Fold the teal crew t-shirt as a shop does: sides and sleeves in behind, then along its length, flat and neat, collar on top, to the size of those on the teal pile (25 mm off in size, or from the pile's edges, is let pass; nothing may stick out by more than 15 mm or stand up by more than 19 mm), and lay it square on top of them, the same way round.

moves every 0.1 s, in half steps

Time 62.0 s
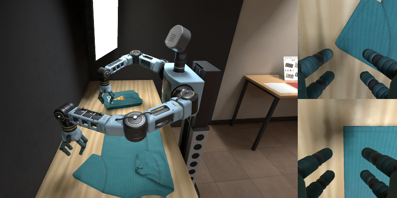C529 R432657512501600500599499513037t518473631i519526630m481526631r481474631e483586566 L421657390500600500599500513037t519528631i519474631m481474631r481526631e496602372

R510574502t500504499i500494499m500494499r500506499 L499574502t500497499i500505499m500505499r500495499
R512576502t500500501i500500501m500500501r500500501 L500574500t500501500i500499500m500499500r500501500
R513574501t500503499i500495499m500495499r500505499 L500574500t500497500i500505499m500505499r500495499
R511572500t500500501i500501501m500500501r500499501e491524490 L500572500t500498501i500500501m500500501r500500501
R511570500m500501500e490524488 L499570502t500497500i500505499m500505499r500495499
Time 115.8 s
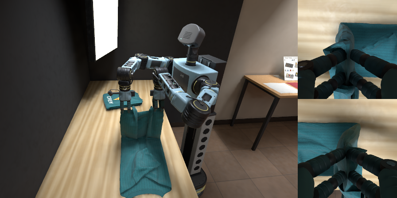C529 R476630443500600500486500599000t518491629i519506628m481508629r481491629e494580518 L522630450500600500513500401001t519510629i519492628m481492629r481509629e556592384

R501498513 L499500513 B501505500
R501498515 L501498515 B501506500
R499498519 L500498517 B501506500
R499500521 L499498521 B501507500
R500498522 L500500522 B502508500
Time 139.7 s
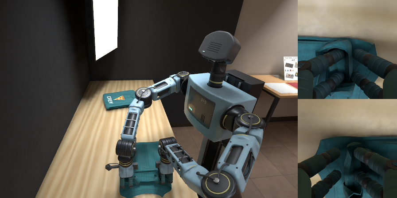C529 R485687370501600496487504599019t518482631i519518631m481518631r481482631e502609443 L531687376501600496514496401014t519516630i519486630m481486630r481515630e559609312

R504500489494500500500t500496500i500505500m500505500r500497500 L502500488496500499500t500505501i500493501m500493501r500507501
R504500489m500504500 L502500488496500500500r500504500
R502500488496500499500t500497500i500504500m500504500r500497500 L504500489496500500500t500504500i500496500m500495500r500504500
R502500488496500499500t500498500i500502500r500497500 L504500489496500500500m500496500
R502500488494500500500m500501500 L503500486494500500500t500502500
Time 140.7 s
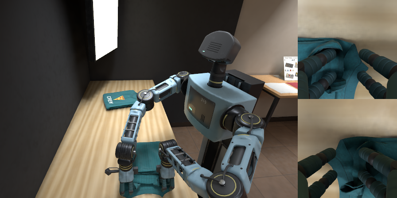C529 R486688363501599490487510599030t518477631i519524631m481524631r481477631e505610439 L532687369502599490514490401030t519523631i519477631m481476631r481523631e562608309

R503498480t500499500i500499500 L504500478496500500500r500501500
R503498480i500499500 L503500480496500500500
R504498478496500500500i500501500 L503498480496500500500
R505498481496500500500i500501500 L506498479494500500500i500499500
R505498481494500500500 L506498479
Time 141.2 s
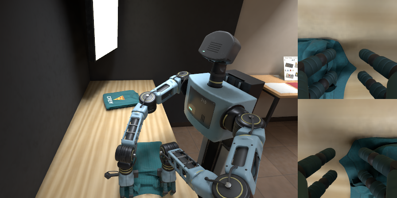C529 R487687357502599487487513598031t518476631i519523631m481524631r481477631e509611435 L533687364502599487514487402030t519523631i519477631m481477631r481523631e565607307

R503498480 L503498480494500498500
R504498478496500500500 L503498480
R503498480496500500500 L504498478496500499500
R505494481496500500500t500499500i500501500m500501500r500499500 L505496481496500500500t500501500i500499500m500499500r500501500
R504480491 L502480488
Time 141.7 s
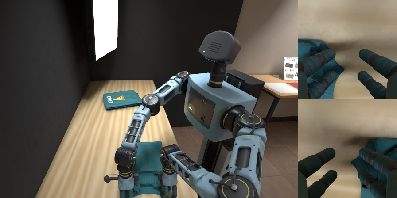C529 R487687352502599484487516598032t518476631i519524631m481524631r481477631e513612431 L534687358502599484514484402031t519523631i519476631m481477631r481524631e568606306

R502462501500500500500t500499500i500502500m500502500r500498500 L501464498500500500500t500502500i500499500m500498500r500502500e504478495
R501450509t500499500 L500450506i500499500
R499444515502500501500t500499500r500498500 L501446513502500501500t500502500i500499500m500498500
R498446529504500500500t500499500 L501446530504500501500i500499500r500501500
R491446546t500499500i500501500m500501500 L501448548504500500500i500499500r500501500
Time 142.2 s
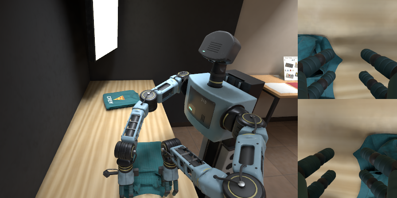C529 R487678354502599485486515598035t518474631i519526631m481525631r481474631e508607434 L534678360502599485514485402035t519526631i519475631m481474631r481526631e569601305

R485448561504500500500r500499500 L500448562504500500500i500499500
R483448566506500500500t500499500i500501500m500502500r500499500 L500450568504500500500t500501500i500498500m500499500r500501500
R485448567506500500500i500501500m500501500 L502450569506500500500i500499500r500501500
R488448566506500500500t500499500i500501500m500501500r500499500 L502450567506500500500i500499500m500499500r500501500
R486448565506500500500t500499500i500501500 L503448565506500500500i500499500m500499500r500501500
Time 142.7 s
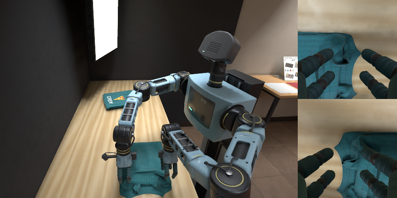C529 R484666367501599488487512598037t518473631i519527631m481527631r481473631e499599447 L533666374502599489514489402037t519527631i519473631m481473631r481527631e560599310

R486448565506500500500t500499500i500501500m500501500r500499500 L503450565506500500500t500501500m500499500r500501500
R485450567506500500500t500499500i500501500r500499500 L502450567506500500500i500499500m500499500r500501500e459480536
R484448565506500500500t500499500i500501500m500502500r500499500 L502450567506500502500t500501500i500499500m500499500r500502500e458478538
R484448565507500498500t500499500i500501500r500499500 L502448567506500502500i500499500m500499500
R484450565507500498500t500499500i500502500r500498500 L503450565506500500500t500501500i500498500m500498500
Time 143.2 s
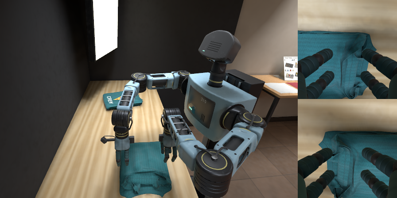C529 R480655381501600492487508599039t518472631i519528631m481528631r481472631e495592460 L534655388501600493514493401039t519528631i519472631m481472631r481528631e551594318

R486450565506500500500t500499500 L503450565506500500500
R486450565508500501500t500499500m500501500 L501450565506500500500t500501500r500501500
R487448563t500499500 L502450567506500500500t500501500
R487448563506500500500t500499500i500501500m500501500r500499500 L502450567506500500500t500501500i500499500m500499500r500501500
R485448563506500500500t500499500 L503450565506500500500t500501500r500501500
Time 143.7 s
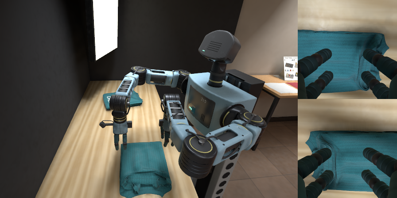C529 R476644395500600497487503599042t518471631i519529631m481529631r481471631e493586471 L534644403501600497514497401042t519529631i519471631m481471631r481529631e543590329

R486452559506500500500 L503452561506500502500
R491466541506500500500 L503466542
hold
L502496505
hold
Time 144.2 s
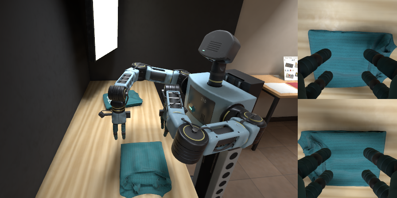C529 R474638403500600500486500599043t518470631i519530631m481529631r481470631e493583477 L534638411500600499514499401043t519530631i519470631m481470631r481530631e539587335

hold
hold
hold
R504508517 L499508515e496496511
R505518532e501504530 L494518528
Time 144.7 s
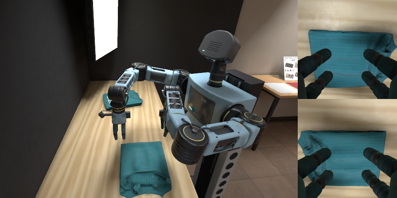C529 R474638403500600500486500599043t518470631i519530631m481529631r481470631e493583477 L534638411500600500514500401043t519530631i519470631m481470631r481530631e539587336

R506530547e501508541 L488530543
R505534555t500501500i500498500m500498500r500502500 L485536552t500499500i500501500m500501500r500498500
R506542558i500499500m500499500r500501500 L483544556502500501500r500499500
R505548560m500498500 L483548556
R506554558t500501500i500499500m500499500r500501500 L483554556t500499500i500501500m500501500r500499500
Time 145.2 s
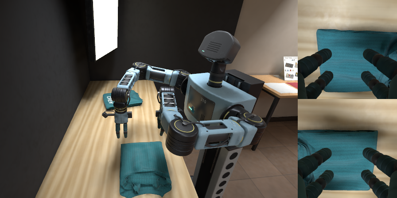C529 R475646415500600500486500599042t518471631i519529631m481528631r481471631e494586489 L530647422500600500514500401042t519529631i519471631m481471631r481529631e535590346

R506558558m500498500 L484558554502502501500
R507564556t500504499i500493499m500493499r500507499 L485564552t500495499i500506499m500506499r500493499
R506566552t500501500i500499500m500498500r500501500 L486568548t500499500i500501500m500501500r500499500
R508570546t500501500m500501500 L486568544i500501500m500501500
R506570541 L488570538t500501500
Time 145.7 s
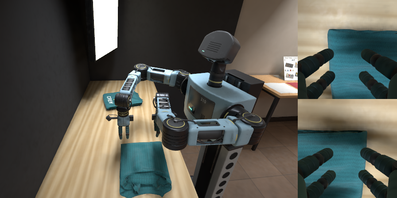C529 R476661427500600500487500599037t518473631i519526631m481525631r481474631e497592499 L526661434501600500513500401037t519527631i519473631m481474631r481526631e532597358

R506570534i500501500m500502500r500499500 L488570532r500501500
R505570532 L490570526
R505566526 L491568522
R505564521e503518508 L495566519e504528529
R504558517 L496558516
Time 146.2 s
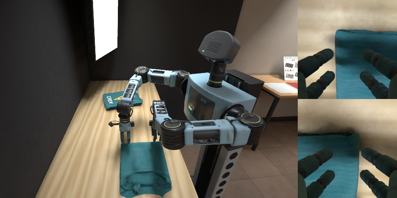C529 R476676434500600500487500599038t518473631i519527631m481527631r481473631e498598503 L523676440501600500513500401037t519527631i519473631m481473631r481527631e533605366

R504548512 L498548512
R503530508 L498530506
hold
R503502499 L503504499
hold
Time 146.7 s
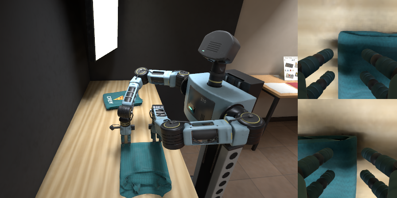C529 R476683436500600500487500599038t518473631i519527631m481527631r481473631e498600503 L522683442500600500513500401037t519527631i519473631m481473631r481527631e533608368

hold
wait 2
L501498496
R503498497
hold
hold
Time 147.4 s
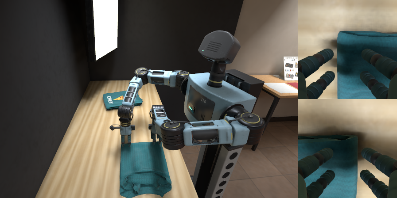C529 R476683435500600500486500599038t518473631i519527631m481527631r481473631e498600503 L522683441500600500513500401037t519527631i519473631m481473631r481527631e533608368

hold
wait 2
R502498494 L504498495 B500499500
R502498490 L504498491 B499496500
R504500484 L504498484 B498493500
R505500481 L503500480 B498491500
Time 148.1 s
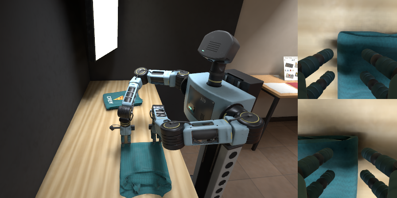C529 R476683435500600500486500599038t518473631i519527631m481527631r481473631e498600504 L522683442500600501513501401037t519527631i519473631m481473631r481527631e533608368

R507498477 L505500474 B498489500
R505498470 L506500468 B498488500
R505498465 L505500464 B497486500
R508498462 L507498464 B497485500
R508498462 L507498464 B496485500
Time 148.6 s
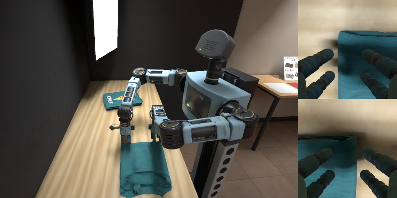C529 R476683436500600500486500599038t518473631i519527631m481527631r481473631e495601505 L522683442500600501513501401037t519527631i519473631m481473631r481527631e532607368

R507498464 L507498464 B497486500
R507498464 L507500464 B497486500
R506498466 L506500466 B497487500
R505500470 L505500470 B497489500
R505498476 L505498476 B498491500
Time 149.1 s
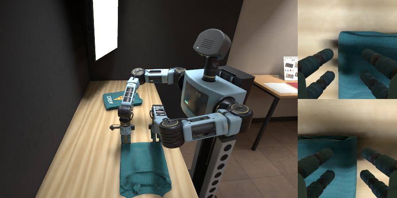C529 R476683436500600500486500599038t518473631i519527631m481527631r481473631e492602506 L522683442500600501513501401037t519527631i519473631m481473631r481527631e532606369

R505498481 L505498481 B499493500
L503500486 B499496500
R503500493
hold
hold
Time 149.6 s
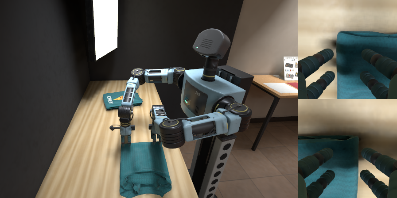C529 R476683435500600500486500599038t518473631i519527631m481527631r481473631e492602505 L522683441500600500513500401037t519527631i519473631m481473631r481527631e532606368

hold
hold
hold
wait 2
R503502499498500499500i500499500m500499500r500501500 L503502499498500499500t500499500r500499500
R502506501494500500500t500501500m500498500r500502500 L502506501494500500500i500501500m500501500r500498500
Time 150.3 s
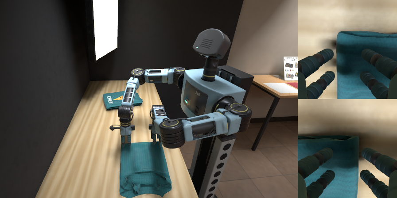C529 R476683435500600500486500599038t518473631i519527631m481527631r481473631e492602505 L522683441500600500513500401037t519527631i519473631m481473631r481527631e532606368

R501510503492500499500t500504500i500493499m500493499r500507499 L502510501492500499500t500496499i500506499m500506499r500493499
R500512504489500500500t500501500i500499500m500499500r500501500 L501512503489500500500t500500501i500500501m500500501r500499500
R500512504489500500500 L501514503489500500500t500500501i500500501m500500501
R500514504487500499500t500499500 L501514503487500499500i500499500m500499500
R501514503488500498500 L501514503488500498500
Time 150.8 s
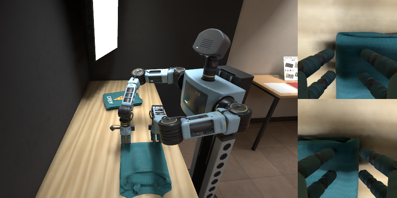C529 R476686436501600492487508599034t518475631i519525631m481525631r481475631e493604510 L522686442501600492513492401035t519526632i519475631m481475631r481525631e532607374

R503514503488500498500t500501500 L501514503488500498500t500499499
R501512503490500498500 L503512503490500498500
R501510503492500499500 L502510501491500501500
L502506501
hold
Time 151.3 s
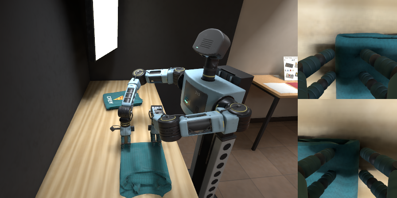C529 R476689436502599485487515598034t518475631i519525631m481525631r481475631e494606513 L522689442502599485513485402033t519525631i519475631m481475631r481525631e531608379

hold
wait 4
R503500499
R503502499 L503502499
R503504499
R503504499
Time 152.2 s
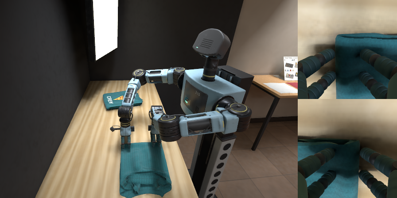C529 R476689436502599485487515598034t518475631i519525631m481525631r481475631e494606513 L522689442502599485513485402033t519525631i519475631m481475631r481525631e531609379

R503504499 L503502499
R503504499
R502504501 L503502499
R502504501 L501502498
R502504501
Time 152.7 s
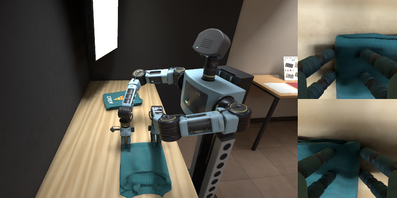C529 R476690436502599485487515598034t518475631i519525631m481525631r481475631e494607513 L522689442502599485513485402033t519525631i519475631m481475631r481525631e531609379

R503506499 L503502499
L503502499
L503502499
Rt500502499i500496499m500496499r500504499 L503502499t500498500i500504500m500504500r500495499
R503502499t500507498i500490497m500489497r500510497 L503502499t500492498i500512497m500512497r500487497
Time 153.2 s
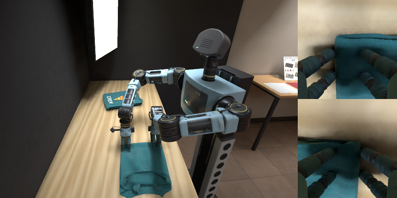C529 R476691436502599485487515598033t518476631i519525631m481525631r481475631e494607513 L522690442502599485513485402032t519524631i519476631m481476631r481525631e531609379

R503504499500500500500t500510497i500484495m500483495r500516495 L503504499t500487497i500520494m500519494r500480494
R502504501t500510498i500486496r500515496 Lm500517494
Rt500506499i500492498m500492498r500509498 Lt500494499i500508498m500508498r500491498
R502504501t500503500i500498500m500499500r500503500 L502502501t500498500i500501501m500502501r500498500
Rt500501501i500502502m500501502r500500501 Lt500500501i500497502m500499502r500500501
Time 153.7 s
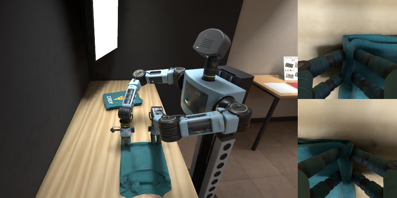C529 R476691436502599484487516598012t518483629i519512627m481512628r481487628e494607513 L522690442502599485513484402008t519514629i519490627m481488628r481512628e532609380

Rt500500501i500503502m500503502r500499501 L500504500t500501501i500497502m500499501r500501501
R502506501i500503502m500503502r500498502 L501504498t500501501i500497502m500498501r500502501
Ri500502502 Li500497501m500498501r500502501
Rt500500501i500502501m500502501r500498501 Lt500501501i500497501m500498501r500502501
R503504499
Rr500497501 Lm500499501r500502501
L501504498
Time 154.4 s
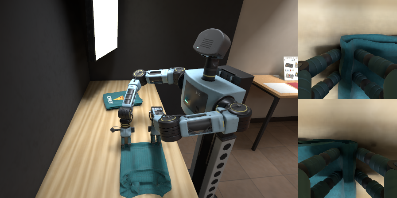C529 R476691436502599484487516598019t518483631i519518631m481517631r481484630e494607513 L522691442502599485513484402015t519516630i519484630m481483631r481514630e532610380

R503506499
Li500499501
Rm500501500 Lr500502501
hold
Rt500499500i500501500 Lt500502501m500500499
R503504499t500498500m500502500r500496501 L501504496t500503501i500498500m500498500r500504501
Rt500496500i500503500m500503500r500495501 L501504496500498500500t500505501i500496500m500496500r500506501
Rt500496501m500503500r500494501 Lm500496500r500507501
R501506496r500494501 L501502496t500505500r500507501
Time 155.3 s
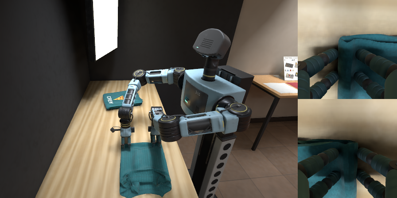C529 R476691436502599484487516598024t518480630i519521631m481520631r481482630e494607513 L522691442502599484513484402023t519519631i519480631m481480631r481518630e532610380

Rt500497501 Lt500505500r500506501
Rt500501500i500497499m500497499r500501500 L501504496t500502500i500501500m500501500r500503501
Rt500504499i500491498m500491498r500508498 L501504496m500501500
R503504499t500508498i500486496m500486496r500514496 Lt500495499i500508498m500507498r500494499
Rt500508497i500486495m500486495r500514495 Lt500491498i500514495m500513496r500487496
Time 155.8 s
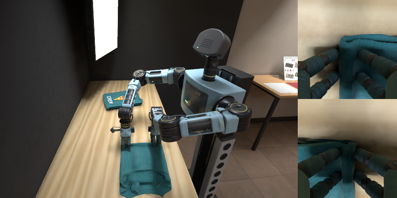C529 R476691436502599484486516598014t518483629i519513629m481512629r481486629e494607512 L522691442502599484514484402020t519519630i519483630m481482630r481518630e532610380

R502504501t500506498i500491497m500492497r500509497 Lt500489496i500517493m500516494r500484494
Rt500503500i500498500m500498500r500504500 Lt500492498i500511496m500511496r500488496
R501506503 Li500505499m500506498r500492498
Lt500497500i500501501m500503500r500495499
R502506501t500506499i500493498m500492498r500509497 L501504498t500494499i500507498m500508498r500490497
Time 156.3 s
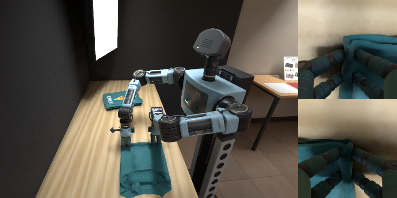C529 R476691436502599484486516598011t518485630i519512629m481512629r481487630e494607513 L522691442502599484514484402007t518514629i519491628m481489628r481513629e532610380

Rt500507498i500491497m500490497r500511496
Rt500512496i500485493m500484493r500518492 Lt500489496i500513494m500514494r500484493
R502506501
Rt500515494i500481491m500481490r500523489 Lt500486494i500518491m500519491r500479490
Rt500514494i500481490m500480489r500524488 Lm500519490r500478489
Rt500515493i500480489m500479488r500524487 Lt500485493i500519489m500520489r500477488
R502506501r500524487 L501502498t500484493
hold
L501504498m500520489
hold
hold
R502506501
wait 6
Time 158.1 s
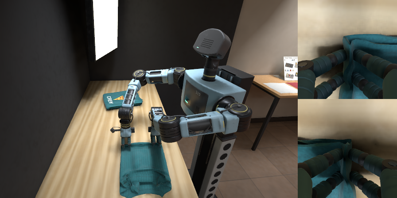C529 R476691435502599484487516598003t518488629i519508628m481509629r481489629e494607512 L522691441502599484514484402003t519513629i519493628m481491628r481511629e532610379

hold
R501498498 L501496498
R501488498503500499500 L501486496503502499500
R501478496504500500500 L501478496504502500500i500519489
R502472494 L504470495
R502466494506500502500 L504466495506500500500
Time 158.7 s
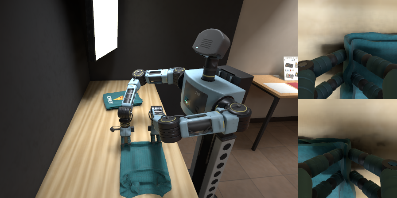C529 R476688435502599486487514598003t518488629i519508628m481509629r481489629e494606512 L522688441502599486513486402003t518513629i519493628m481491628r481510629e531608377

R504462495506500502500m500478488 L505462493
R505458493506500500500 L505460493506500500500
R503456493506500500500 L503456493
R502454490 L503456493504500501500
R504454491506500500500 L504454491504500501500
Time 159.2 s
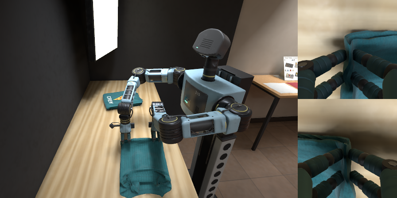C529 R476679434502599490487510599003t518489629i519508628m481509629r481490629e493602511 L523679440502599490513490401003t518512629i519493628m481491628r481510629e531604372

R504452489 L504454491504500500500
R504452489506500500500 L502452488506500500500
R502452488 L504452489
R502452488506500502500 L503452486504500501500
R505452487506500502500 L505454487504500501500e504476478
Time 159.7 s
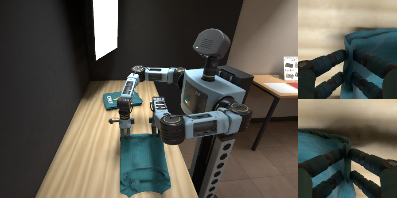C529 R477669432501600493487507599003t518489629i519508628m481509629r481490629e492598509 L523668438501600494513494401003t518512629i519493628m481491628r481510629e532600367

R505454487506500500500 L505454487504500500500e505474476
R504454484506500500500 L505454487506500500500
R503456486 L503456486i500520489
R504458484504500501500 L503458486504500500500
R505460487504500500500 L503462486504500500500
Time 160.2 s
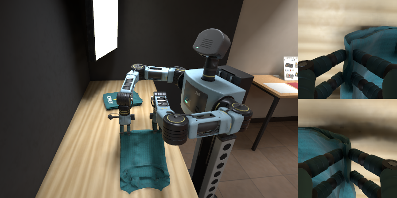C529 R477659429500600497487503599003t518489629i519508628m481509629r481490629e491594505 L523659435501600497513497401003t519512629i519493628m481491628r481510628e533595361

R504464489504500500500 L505464487m500521488
R504466489504500501500 L505468487502500501500r500478488
R504470489504500501500 L504470489502500501500
R504474491 L504476491
R503482493 L502484494502500501500
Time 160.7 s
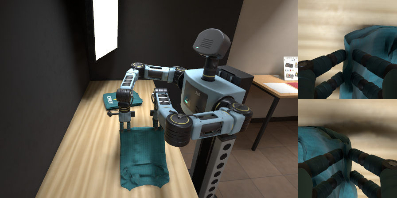C529 R477652426500600500487500599003t518489629i519508628m481509629r481490629e491590502 L524652432500600500513500401003t519512629i519493628m481491628r481510628e535592357

hold
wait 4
R502500501
hold
hold
R503490497 L504490495
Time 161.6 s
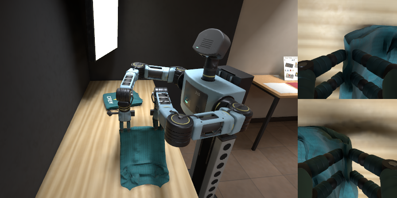C529 R477651426500600500487500599003t518489629i519508628m481509629r481490629e491590501 L523651432500600500513500401003t519512629i519493628m481491628r481510628e535592357

R504480491 L504480489
R504470484 L506472485
R505466481 L505466481
R506462479 L506462479
R507458477 L507458477
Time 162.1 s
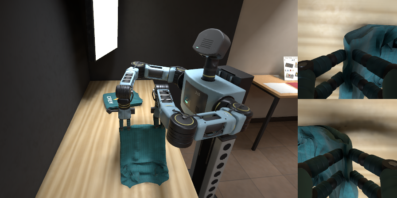C529 R478645423500600500487500599003t518489629i519508628m481509629r481490629e491588498 L524644428500600500513500401003t519512629i519493628m481491628r481510628e537589353

R505454476e502474473 L507456477
R505452474 L505454474
R505450474 L505452474
R507452475 L505452474
R505452474 L505454476
